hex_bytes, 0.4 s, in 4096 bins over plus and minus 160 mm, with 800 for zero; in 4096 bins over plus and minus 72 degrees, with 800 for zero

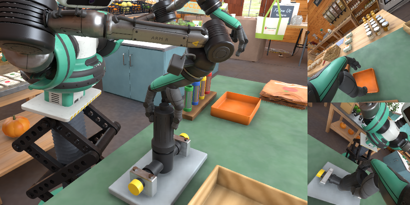R 25 272 494, 1 100 1, -77 0 63, 47, tips 16 15 125, 24 76 126, 6 77 126, -10 42 56, -22 41 51. L 245 173 794, 0 100 0, -96 0 28, 62, tips 15 -8 124, 24 -85 126, 6 -86 125, -10 -41 66, -21 -39 59. Base. Camera 441, 0 42 91, 100 0 0

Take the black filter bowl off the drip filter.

7F67FF81480E803D7A7387FF8048007F480D8008008177F48077F085D8077E3850800800800800800800590800800800800800800800800800800800800800800800800800800
